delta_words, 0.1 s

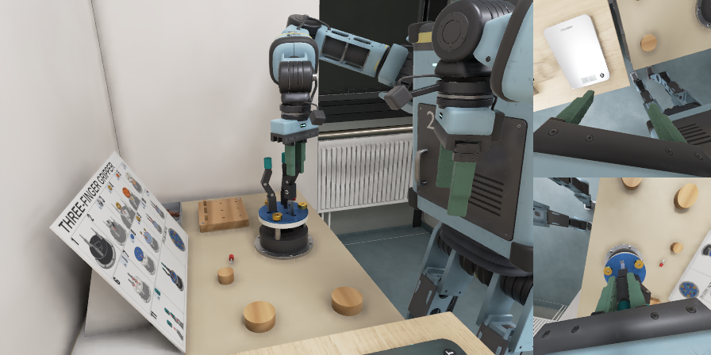R 58 254 778, -1 100 0, -75 -1 -67, 19. L 251 190 453, 0 100 0, 30 0 95, 94. Base. Camera 473, -1 33 94, 100 4 0

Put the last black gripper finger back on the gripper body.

R down 2 near 1 tipaway 1 close 19 L right 0
